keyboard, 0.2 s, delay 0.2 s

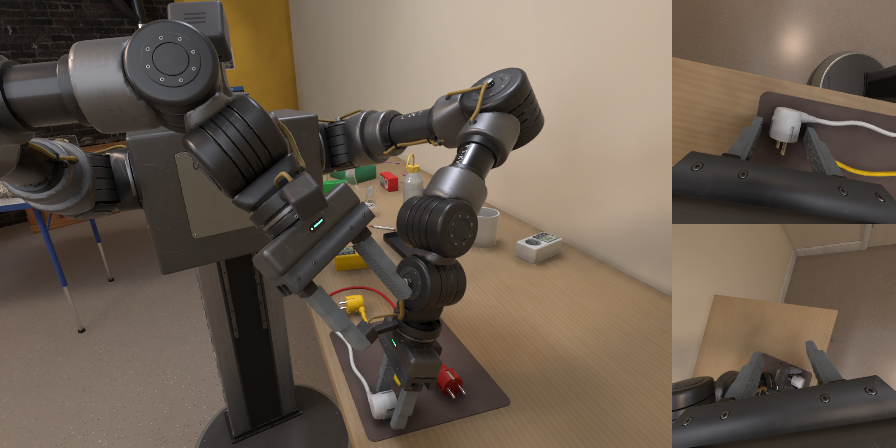R 27 227 324, 59 78 -19, -67 35 -65, 59. L 54 479 450, -27 96 -6, -21 1 98, 58. Base. Camera 503, -2 37 93, 100 6 0

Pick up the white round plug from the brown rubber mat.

L> x40
